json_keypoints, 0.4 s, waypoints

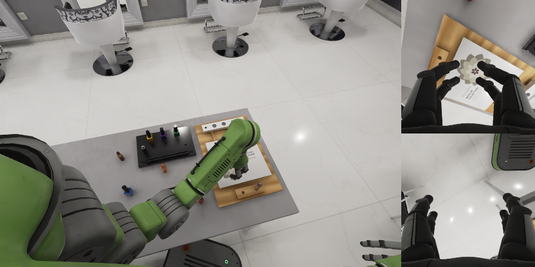R 268 -527 149, 0 0 -100, -1 100 0, 126, tips 18 -74 147, 18 74 147, -18 74 147, -18 -74 147. L 432 -9 115, 0 1 -100, 54 84 1, 32, tips 18 24 146, 18 -24 146, -18 -24 147, -18 24 147. Base. Head 16 56. Camera 100 18 829, 53 16 -83, 28 -96 0
{"right": {"points": [268.2, -526.7, 269.5, 268.8, -600.2, 149.7, 267.5, -454.1, 149.2], "thumb": [18.4, -73.9, 146.7], "index": [18.4, 73.7, 146.7], "middle": [-18.4, 73.7, 146.7], "ring": [-18.4, -73.7, 146.7]}, "left": {"points": [431.9, -10.9, 235.1, 445.6, 12.5, 115.3, 417.4, -31.4, 114.9], "thumb": [18.1, 24.3, 146.1], "index": [18.4, -23.9, 146.3], "middle": [-18.4, -24.2, 146.9], "ring": [-18.4, 24.1, 146.8]}, "base": [0.0, 0.0, 0.000], "head": [0.285, 0.981]}

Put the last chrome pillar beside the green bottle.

{"right": {"index": [18.4, 73.6, 146.7], "middle": [-18.4, 73.6, 146.7], "ring": [-18.4, -73.6, 146.7]}, "left": {"points": [431.0, -137.3, 233.7, 435.5, -111.7, 113.7, 426.3, -163.0, 113.7], "thumb": [18.1, 25.0, 146.1], "index": [18.4, -24.2, 146.2], "middle": [-18.4, -23.6, 146.8], "ring": [-18.4, 24.2, 146.7]}}
